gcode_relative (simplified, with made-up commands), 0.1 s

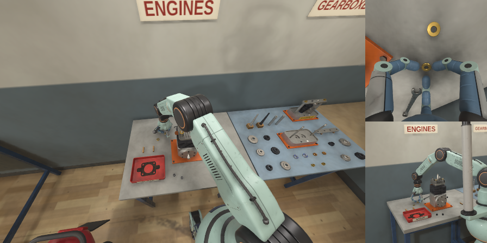R 569 248 6, 0 1 -100, 96 27 0, 30, tips 0 -23 132, 19 11 132, -20 12 132. Base. Head -8 50. Camera 48 199 744, 64 -9 -77, -14 -99 0

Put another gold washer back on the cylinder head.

G91 G1 X-0.2 Y-0.4 Z-1.8 A0.0 B0.0 C0.0 S29.7
